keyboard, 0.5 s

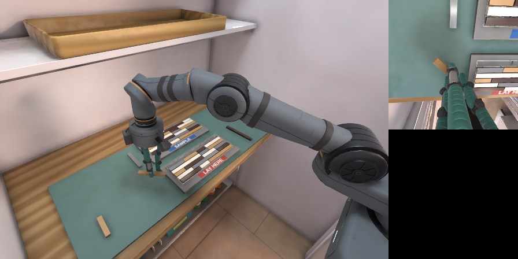R -128 536 460, 1 100 -5, 5 5 100, 24. Camera 612, 2 61 79, 100 -4 0

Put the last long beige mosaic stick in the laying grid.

> d32 w39 k2 q20 l1 x5
